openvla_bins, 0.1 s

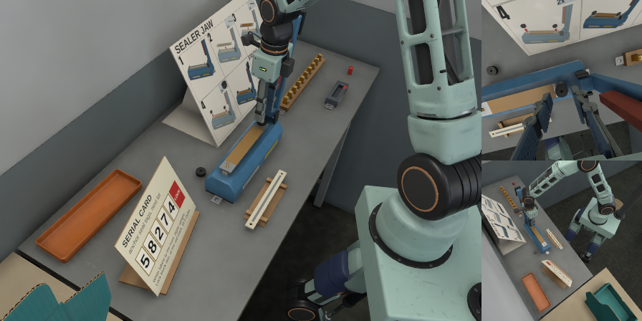R 61 -132 1104, -8 68 73, 48 -61 62, 38. Base. Camera 841, 8 -69 -72

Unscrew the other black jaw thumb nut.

127 131 131 128 128 128 71 128 128 128
